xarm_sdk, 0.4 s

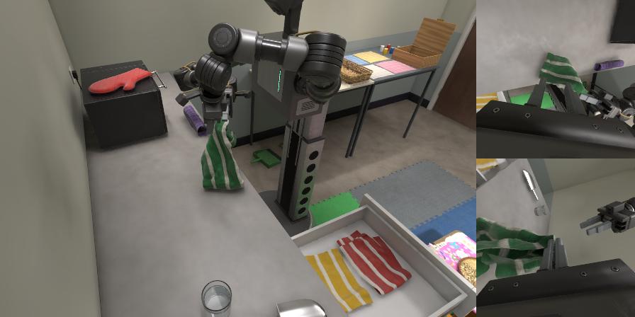R 424 170 1194, 46 87 -19, 9 17 98, 2. L 528 290 1267, -1 -34 -94, -26 -91 33, 36. Camera 772 1011 1739, -34 -70 -63, -90 43 0
right.set_servo_cartesian([423.6, 170.0, 1194.3, 101.1, 0.2, 151.9])
right.set_gripper_position(16)
left.set_servo_cartesian([527.8, 289.8, 1267.3, 160.5, -4.6, -14.5])
left.set_gripper_position(279)

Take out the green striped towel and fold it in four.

right.set_servo_cartesian([434.8, 142.1, 1218.4, 107.8, 0.7, 156.0])
right.set_gripper_position(0)
left.set_servo_cartesian([527.4, 320.5, 1257.1, 153.8, 1.3, -1.7])
